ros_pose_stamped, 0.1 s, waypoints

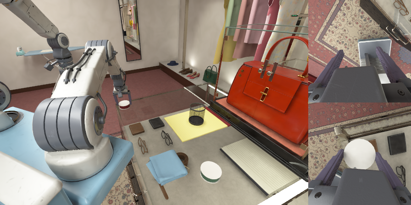R 846 108 947, 26 13 -96, 46 -89 0, 75. L 609 221 1133, 0 0 -100, 0 -100 0, 80. Camera 118 -447 1469, 78 36 -51, 39 -92 -4
right_pose: {position: {x: 0.8464, y: 0.1081, z: 0.9470}, orientation: {x: -0.961, y: -0.232, z: -0.143, w: 0.035}}
right_gripper: {position: 0.0751}
left_pose: {position: {x: 0.6089, y: 0.2206, z: 1.1331}, orientation: {x: 1.000, y: 0.000, z: 0.000, w: 0.000}}
left_gripper: {position: 0.0800}

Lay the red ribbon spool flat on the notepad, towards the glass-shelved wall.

right_pose: {position: {x: 0.8468, y: 0.1043, z: 0.9630}, orientation: {x: -0.962, y: -0.231, z: -0.142, w: 0.037}}
right_gripper: {position: 0.0721}
left_pose: {position: {x: 0.6089, y: 0.2207, z: 1.1332}, orientation: {x: 1.000, y: 0.000, z: 0.000, w: 0.000}}
